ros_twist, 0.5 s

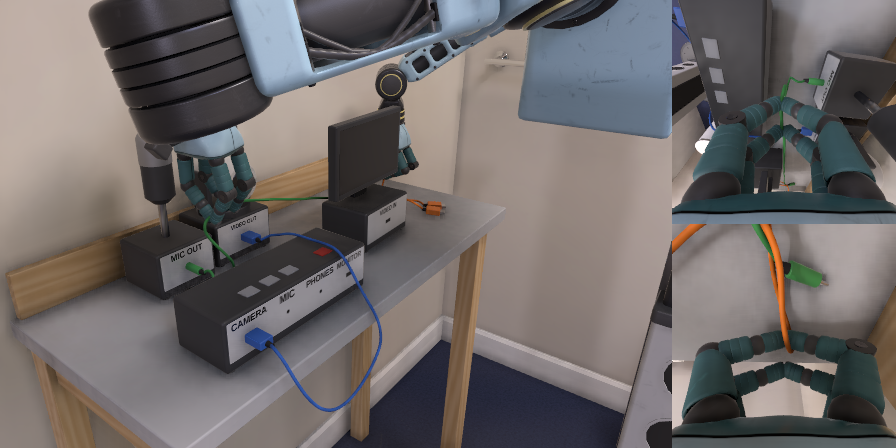R 526 -307 16, 0 -5 -100, 100 3 0, 0, tips 18 -4 108, 19 5 108, -19 5 108, -19 -4 107. L 446 253 147, 1 -11 -99, 99 11 0, 0, tips 18 2 131, 19 -7 132, -19 -7 131, -19 5 132. Base. Camera -85 693 417, 56 -73 -40, -79 -61 0

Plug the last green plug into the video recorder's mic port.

right_twist: {linear: {x: 0.000, y: 0.000, z: 0.000}, angular: {x: 0.00, y: 0.00, z: 0.00}}
right_gripper: {position: 0.000}
right_thumb: {thumb_x: 0.000, thumb_y: 0.000, thumb_z: 0.000}
right_index: {index_x: 0.000, index_y: 0.000, index_z: 0.000}
right_middle: {middle_x: 0.000, middle_y: 0.000, middle_z: 0.000}
right_ring: {ring_x: 0.000, ring_y: 0.000, ring_z: 0.000}
left_twist: {linear: {x: 0.002, y: 0.047, z: 0.000}, angular: {x: 0.01, y: -0.01, z: 0.06}}
left_gripper: {position: 0.000}
left_thumb: {thumb_x: 0.000, thumb_y: 0.000, thumb_z: 0.000}
left_index: {index_x: 0.000, index_y: 0.000, index_z: 0.000}
left_middle: {middle_x: 0.000, middle_y: 0.000, middle_z: 0.000}
left_ring: {ring_x: 0.000, ring_y: 0.000, ring_z: 0.000}
cmd_vel: {linear: {x: 0.000, y: 0.000}, angular: {z: 0.000}}
